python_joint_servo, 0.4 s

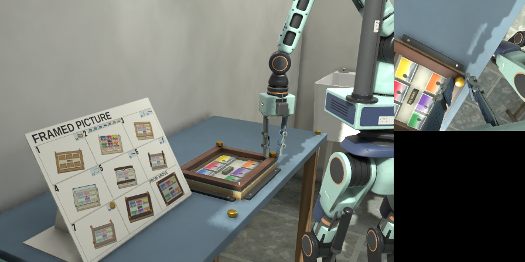R joints -102 35 -11 130 22 17 66, 17 358 63, 0 0 -100, 11 -99 0, 32. Torso joints 417. Base. Camera -1239 781 516, 95 -13 -29, -13 -99 2
arm.servo_j([-1.778, 0.604, -0.190, 2.273, 0.386, 0.290, 1.145])
arm.gripper.move(0.032)
torso.move(0.417)
base.move(0.000, 0.000, 0.000)

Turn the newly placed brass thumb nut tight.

arm.servo_j([-1.777, 0.607, -0.188, 2.273, 0.386, 0.288, 1.145])
arm.gripper.move(0.011)
